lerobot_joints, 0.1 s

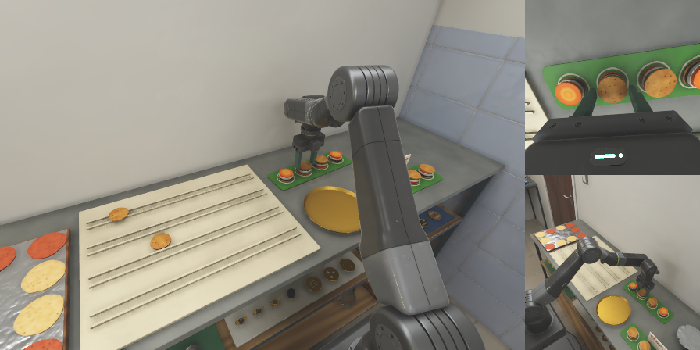R joints 16 56 53 0 71 -16, 671 -247 46, 0 0 -100, 0 -100 0, 59. Torso joints 411. Base. Camera 44 319 601, 69 -41 -60, -49 -87 3
{"j1.pos": 16.3, "j2.pos": 55.9, "j3.pos": 52.7, "j4.pos": 0.1, "j5.pos": 71.0, "j6.pos": -16.3, "grip.pos": 54, "t1.pos": 410.9, "forward.pos": 0.0, "left.pos": 0.0, "turn_left.pos": 0.0}

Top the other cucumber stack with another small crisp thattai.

{"j1.pos": 16.3, "j2.pos": 55.9, "j3.pos": 52.7, "j4.pos": 0.1, "j5.pos": 71.0, "j6.pos": -16.3, "grip.pos": 61, "t1.pos": 410.9, "forward.pos": 0.0, "left.pos": 0.0, "turn_left.pos": 0.0}
